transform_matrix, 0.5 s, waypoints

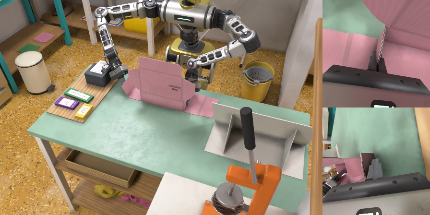R 477 -206 27, 44 58 -69, 1 -77 -64, 0. L 457 142 20, 50 1 -87, 1 -100 0, 2. Base. Camera 1539 475 1062, -66 -29 -69, -38 92 -2
right matrix: 0.898 0.010 0.440 0.477 -0.276 -0.767 0.579 -0.206 0.343 -0.642 -0.686 0.027; gripper: 0.000
left matrix: 0.865 0.011 0.501 0.457 0.008 -1.000 0.009 0.142 0.501 -0.004 -0.865 0.020; gripper: 0.002
base: 0.000 0.000 0.000

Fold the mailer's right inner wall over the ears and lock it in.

right matrix: 0.901 0.015 0.433 0.478 -0.269 -0.763 0.587 -0.180 0.339 -0.646 -0.684 0.062; gripper: 0.022
left matrix: 0.872 0.007 0.489 0.457 0.004 -1.000 0.007 0.142 0.489 -0.005 -0.872 0.006; gripper: 0.000
